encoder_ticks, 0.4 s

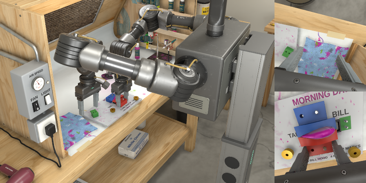R joints 91 0 -112 90 -68 2 5, 485 -19 29, 0 0 -100, -10 -99 0, 51. L joints 111 29 -119 112 -70 10 -16, 492 241 145, 0 8 -100, 11 99 8, 78. Torso joints 719. Base. Camera -316 1232 1025, 42 -73 -53, -87 -49 -1
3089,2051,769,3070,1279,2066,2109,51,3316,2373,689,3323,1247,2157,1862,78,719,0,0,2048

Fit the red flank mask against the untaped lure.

3088,2050,768,3070,1279,2065,2110,66,3317,2373,690,3324,1247,2157,1863,78,719,0,0,2048
